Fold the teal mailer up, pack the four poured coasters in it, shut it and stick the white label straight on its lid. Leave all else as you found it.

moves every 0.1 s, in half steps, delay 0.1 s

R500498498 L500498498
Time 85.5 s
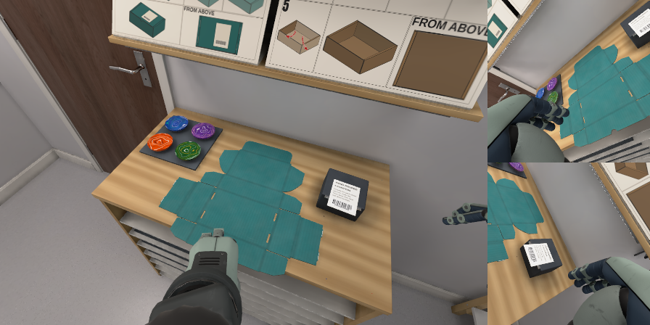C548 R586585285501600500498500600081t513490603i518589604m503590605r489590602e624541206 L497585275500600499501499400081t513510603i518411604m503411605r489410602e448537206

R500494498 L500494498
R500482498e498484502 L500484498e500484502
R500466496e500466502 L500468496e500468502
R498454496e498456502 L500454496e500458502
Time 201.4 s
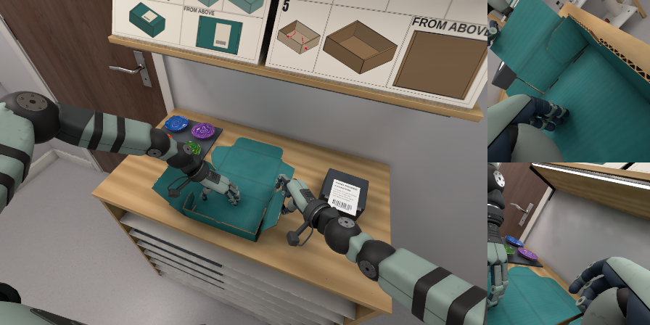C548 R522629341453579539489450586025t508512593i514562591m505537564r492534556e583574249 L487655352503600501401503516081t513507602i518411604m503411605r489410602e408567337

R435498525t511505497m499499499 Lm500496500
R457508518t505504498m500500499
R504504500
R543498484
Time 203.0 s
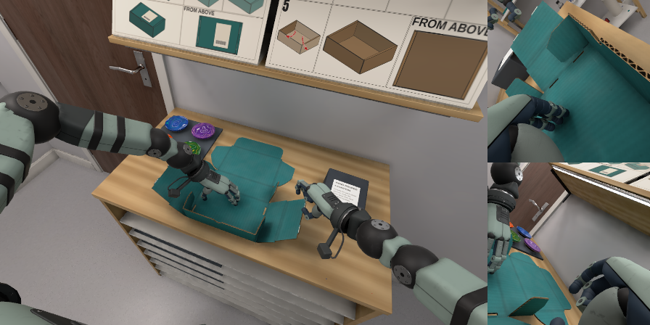C548 R538628334467587538464451580020t513517591i514562591m505536563r492534556e586568238 L487655352503600502401503516081t514507602i518411604m504410605r489410602e408567337

R491486516501474474500
R495490524499472480500
R498496532495468484500 Lm499497502
R498500538493466488500
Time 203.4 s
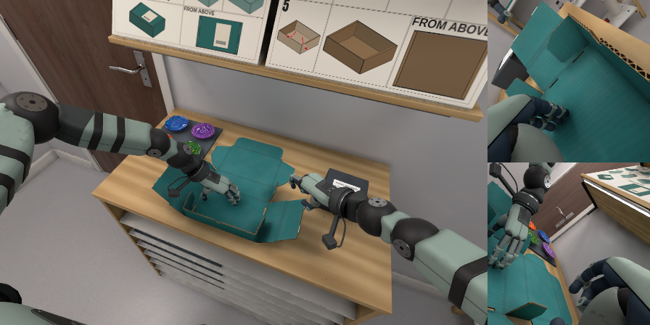C548 R537626339474591532441459570020t513517591i514562591m505536563r492534556e584563246 L487655352503600502401503516081t513507602i518411604m503410605r489410602e408567337

R498500540492464490500
R500502538492466490500
R500504540492466490500
R496508540491466488500 Lm499497500
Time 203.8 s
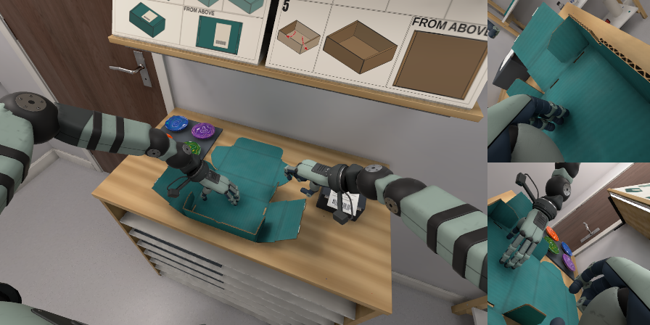C548 R537626347474595519422468554020t513517591i514562591m505536563r492534556e576560262 L487655352504600501401504516081t514507602i518411604m503410606r489410602e408567337

R492514542489468487500
R486524545487472483500
R474542545487480475500
R468556544489488471500
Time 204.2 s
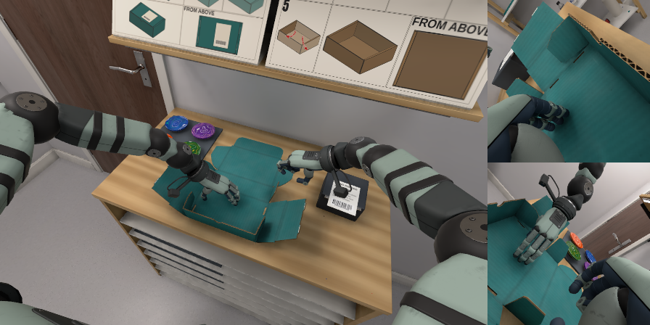C548 R534632356485599506409484539020t513517591i514562591m505536563r492534556e562561279 L487655352504600501401503516081t514507602i518411604m503410606r489410602e408567337

R470568536489494473500
R477572525493498478500 Lm499498500
R489570513
R500556502500500496500
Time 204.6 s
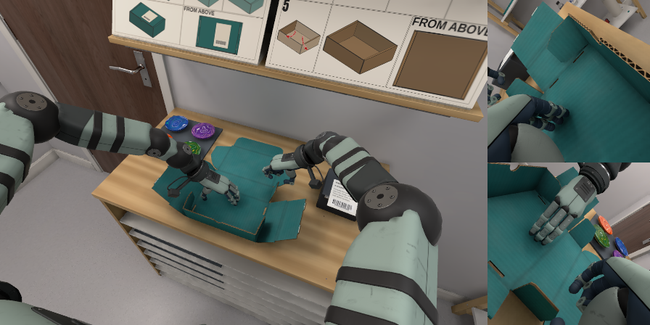C548 R529647361500600500407500536020t513517591i514562591m505536563r492534556e549569289 L487655352503600501401503516081t514506602i518411604m503410605r489410602e408567337

R504530498500500500500
hold
hold
Lm500498501
hold
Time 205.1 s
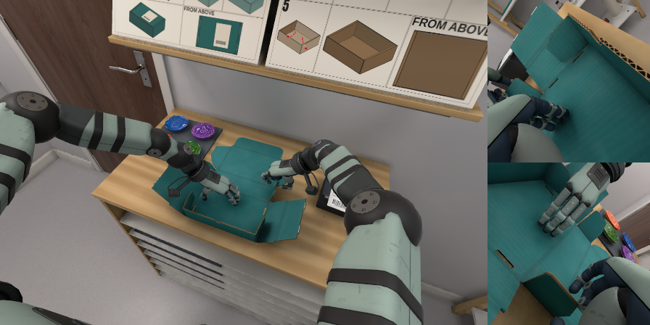C548 R529650361500600500407500536020t513517591i514562591m505536563r492534556e549572290 L487655352503600501401503516081t514507602i518411604m503410605r489410602e408567337

hold
R502502498
hold
hold
R500500498
hold
hold
Lm499499502
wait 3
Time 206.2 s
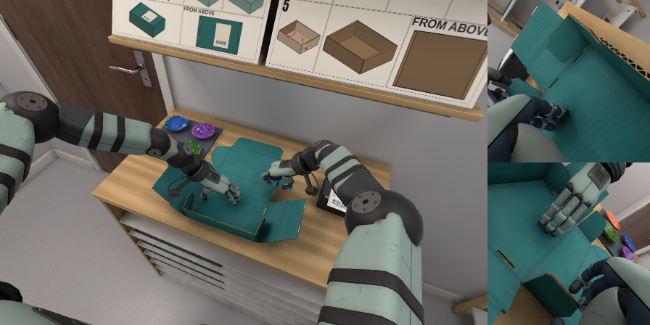C548 R529650361500600500407500536020t513517591i514562591m505536563r492534556e549572290 L487655352503600501401503516081t514507602i518411604m503410605r489410602e408567337

Lt500499500
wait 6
Lm499499501
hold
hold
R500500500t501501500i500499500
R498500500t501505500i500496500 Lm499500500
Ri500495500
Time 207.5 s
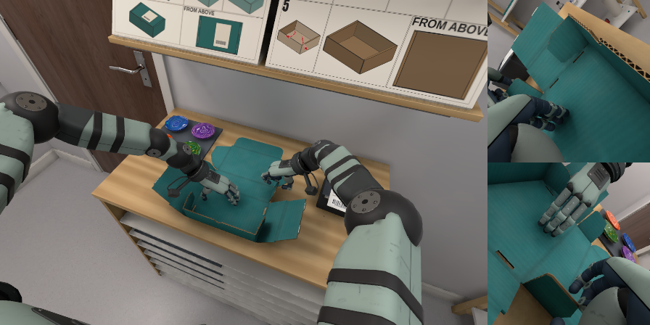C548 R529650361500600500407500536018t514518591i514561591m505536563r492534556e549572290 L487655352503600501401503516081t514507602i518411604m503410605r489410602e408567337

Ri501495500
R500500498500498498500i500495500 Lm500500501
Rt500501500i501495500 Lt500499500
R500500500500500500500t500501500i500495500
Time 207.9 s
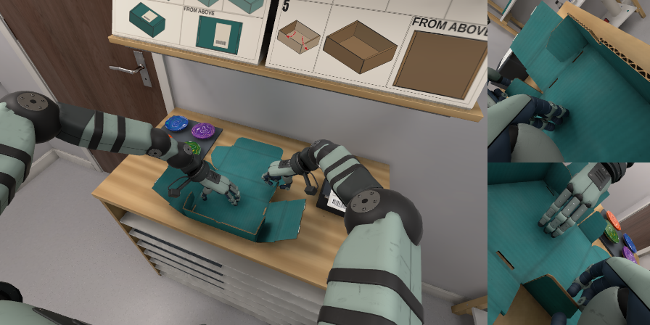C548 R529650361501600500407501536011t514522591i514555592m505536563r492534556e548571290 L487655352503600501401502516081t513507602i518411604m503410604r489410602e408567337

Rt500502500i500495500 Lm500500502
Rt500503500i500495500
Rt500504500i500495500
Rt500504500i500495500
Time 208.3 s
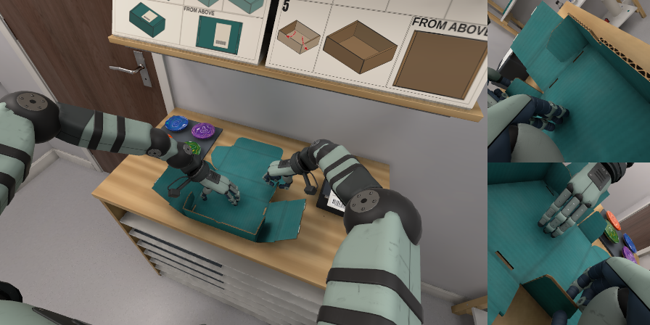C548 R529650361500600500407500536006t514525591i515549592m505536563r492534556e548571290 L487655352503600501401503516081t514507602i518411604m503410605r489410602e408567337

Ri500495500 Lm500501502
Rt500503500i500495500
Rt500503500i500495500
R496500498t500504500
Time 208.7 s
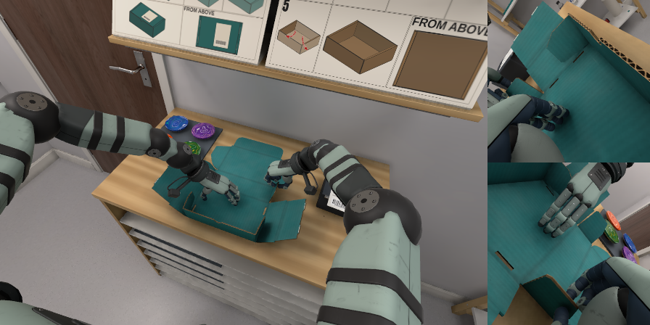C548 R529650361500600500407500536000t514529591i516544592m505536563r492534556e548571290 L487655352503600501401503516081t514507602i518411604m503410605r489410602e408567337

R490498498t500505499i500498499
R486492495t501503498i501496497m500500499r500500499
R485488487t502509494i502490492m500500498r500500497
R487484477t503515490i504486489m500500497
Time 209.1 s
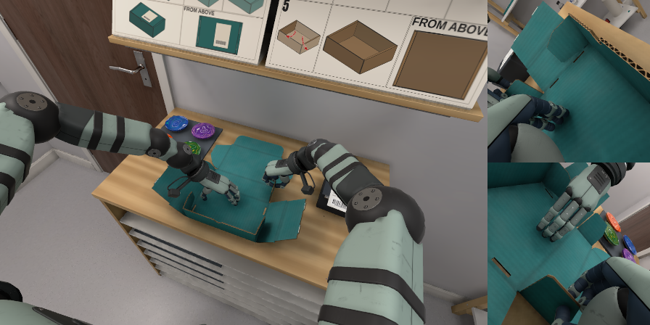C548 R526649360500600500407500536000t514530591i516542591m505536562r492534555e549568289 L487655352503600501401503516081t514507602i518411604m504410605r489410602e408567337

R488484469t503517489i503485488
R488488463504500498500m500500497r500500498
R486490459510500498500t504517489i504484487m500500497r500500498e537470472 Lm498501502
R484496457512498495500r500500498e537476470
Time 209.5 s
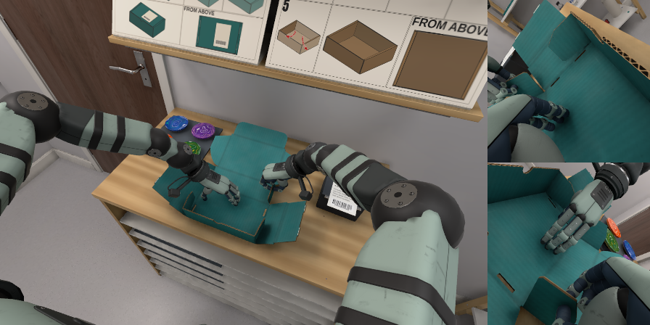C548 R524646354502600504407500537000t513531590i516542592m506537558r492534552e556561285 L487655352503600501401503516081t514507602i518411604m505410605r489410602e408567337

R484504457512500495500m500500497r500500498 Lm497501502
R484512461514502495500 Lm496502501
R484518465516506495500m500500497r500500498
R485522471516514495500
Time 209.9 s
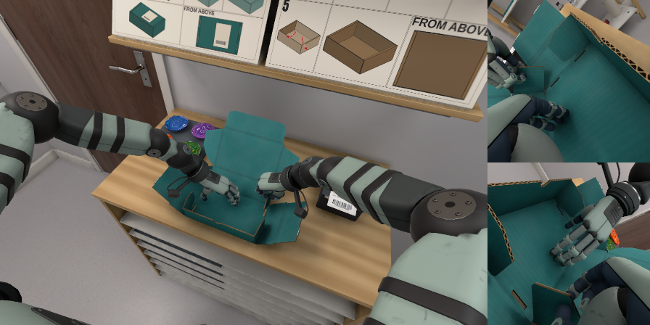C548 R520647347506599515408499539000t514531590i516542592m506537555r492534550e562557279 L487655352503600501401503517081t513507602i518411604m504410605r489410602e408567337

R485524477516520497500t503517490m500500498r500500498 L494524498498498508500
R487522487512524501500
R492518494506524504500 Lm497502502
R494516500504524506500m500501499r500501499
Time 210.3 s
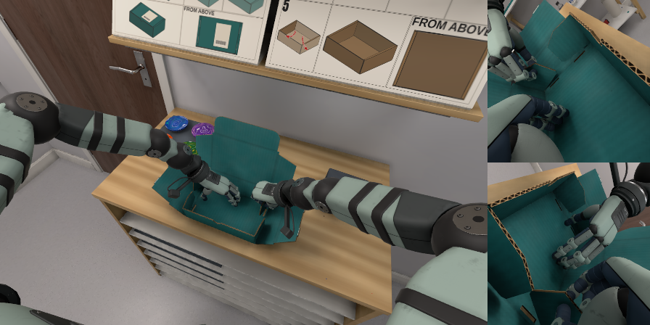C548 R518649344509597524415495553000t514531590i516542592m506537554r492534548e565558276 L487655352503600501401503516081t512507602i518411604m503410605r489410602e408567337

R492516500502526506500
R494514502502526506500 Lt502500501
R494512504502526506500 L494524500
R496510506502528508500r499501499 Lt503500501
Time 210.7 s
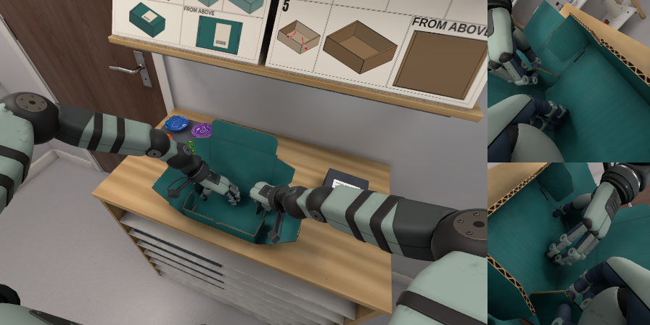C548 R516649345510596525427490568000t514531590i516543592m506538553r492535548e566560276 L487655351503600501401503517081t512507602i518411604m503410605r489410602e408567337

R494510506500526508500 Lm497502501
R496510504500516504500
Lt503499500
hold
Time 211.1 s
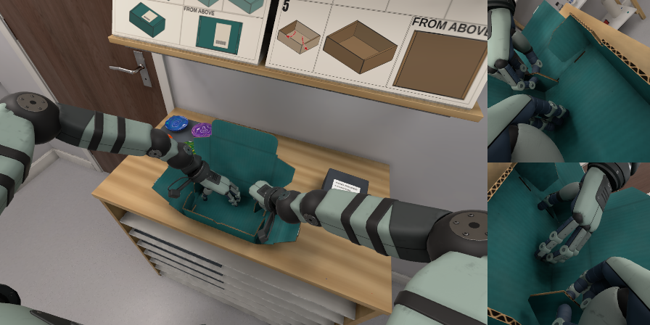C548 R515649346510596525437487576000t514531589i516543592m506538553r491536547e566561276 L487655352503600501401503517081t512507603i518411604m503411605r489410602e409567337

Lt504499500
hold
hold
hold
Lm497501502
hold
hold
Lt504500500
hold
Rt504516492i504483486
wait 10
Ri504483485
hold
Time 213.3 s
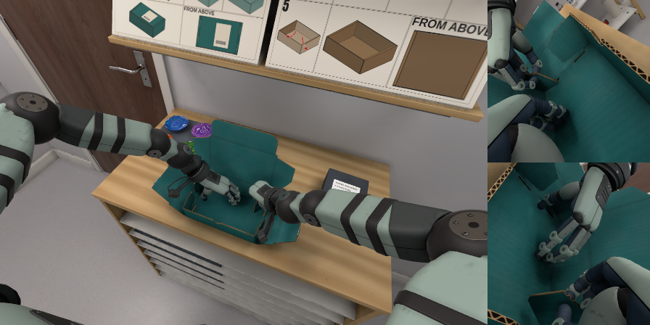C548 R515649346510596525437487576000t514531589i516542592m506538553r491536547e566562276 L487655352504600501401503517081t514507602i518411604m503410606r489410602e408567337

hold
hold
Lm496501502
hold
hold
hold
hold
hold
Lm496501501
hold
hold
hold
hold
Lm497501501
hold
hold
Rt505516493i505483484
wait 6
Rt505518491i505481481 L494510500t500490504i500502501m499503501r500503500
Rt505521488i506479478 L492492500t499488503i500505501m500506500r500507500
L492452498t498489502i500509501m500510500r500510500
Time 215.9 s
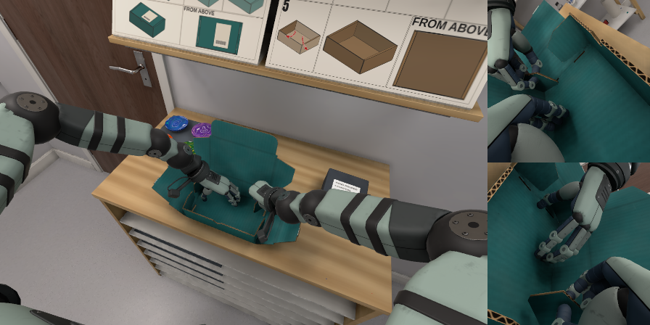C548 R515649346510596525437487576000t514531589i516542592m506538553r491536547e566561276 L486655351502600501401502517081t514505604i518412605m503409605r489412602e408566337

Ri506478477 L492410492500496502500t499490500i500510501m501511500r500511500
Rt505522488 L488392491t499494499i500510500m500511500r500511500
L482394493500498500500t500499499i500510500m500511500r500506500e461442482
L458410504498500494500t500498500i500503500m500505500r500506500e439466479
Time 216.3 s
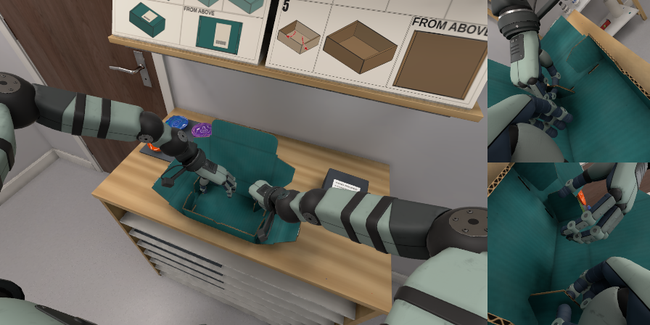C548 R515649346510596525437487576000t514531589i516542592m506538553r491536547e566561276 L484637350501600501401500514056t513492605i517424606m503424605r489425602e401553334

L431436517495504486500t500499500i500503500m500505500
L409464528495508478500t500493500i500502500m500502500
L398486535495508476500t501478497i500512499m500506499
L396500539495510476500t500501500i500500499m500501500
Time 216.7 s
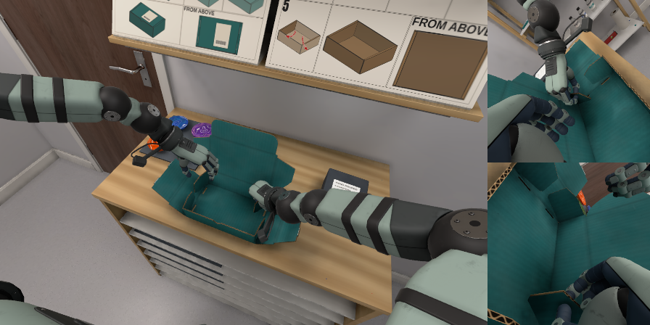C548 R515649346510596525437487576000t514531589i516542592m506538553r491536547e566561276 L469625355513599498402513518047t513489605i517429606m503429605r489429602e382554328

L400508541495512478500t500505500i500499500
L404520545495516482500
L408528551495518486500
L412534552495518488500t500502500
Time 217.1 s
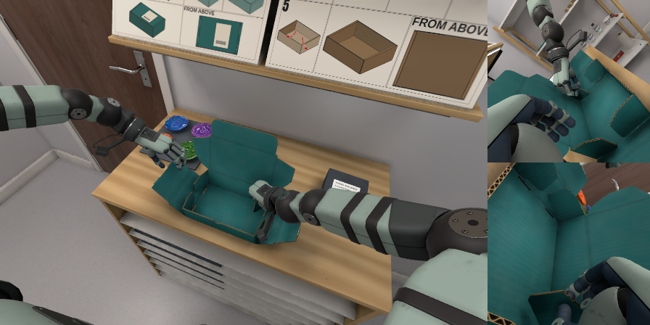C548 R515649346510596525437487576000t514531589i516542592m506538553r491536547e566561276 L448627364527596493408528526047t513490605i517430606m503430605r489429602e375559325

L422542548495518486500
L457566526493512482500
L494584504493506480500
L506560496495502486500
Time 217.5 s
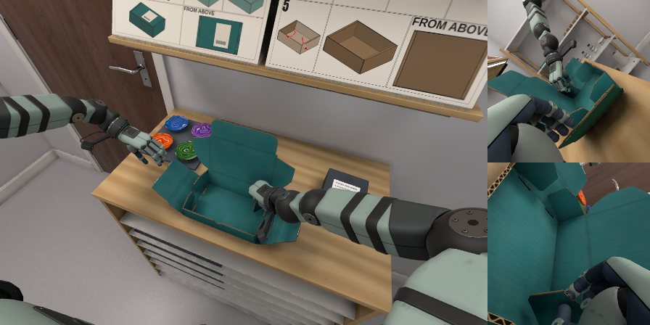C548 R515649346510596525437487576000t514531589i516542592m506538553r491536547e566561276 L436639372537591485415540534048t513491605i517430606m503430605r489429602e381573329

L504522496
hold
hold
hold
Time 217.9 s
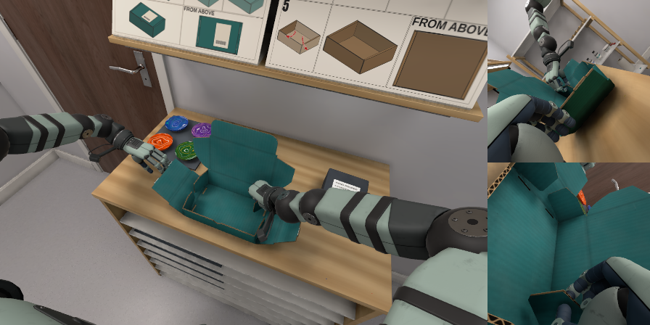C548 R515649346510596525437487576000t514531589i516542592m506538553r491536547e566561276 L436644372541590484417545534048t513491605i517430606m503430605r489429602e381576330

Rt506521489i506478476
L502500500
L504500500
hold
hold
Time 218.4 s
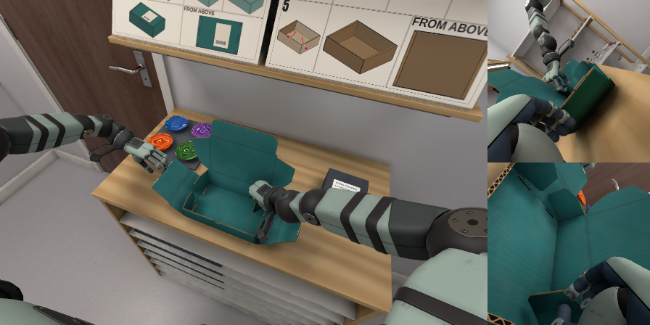C548 R515649346510596525437487576000t514531589i516542592m506538553r491536547e566561276 L437644372541590484417544534048t513491605i517430606m503430605r489429602e382577330

hold
R500512494 L517498489498500500500
R500514492 L535494480498500498500
L543484478496500490500
L541472480491500482500
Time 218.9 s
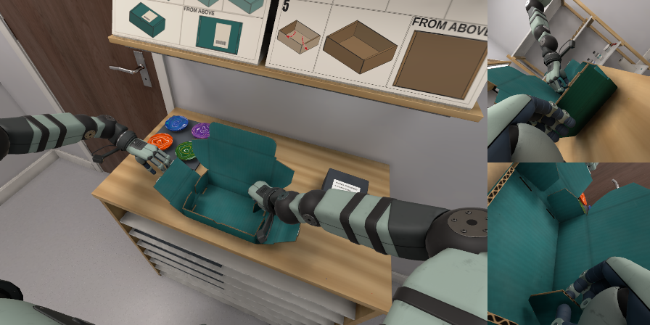C548 R515650345510596525437487576000t514531590i516542592m506538553r491536547e566562276 L441643370543589482418546534048t513491605i517430606m503430605r489429602e381576329

L543470480489500477500
L549472480491500474500
R502510498 L555480477491500472500
L563486473489500473500
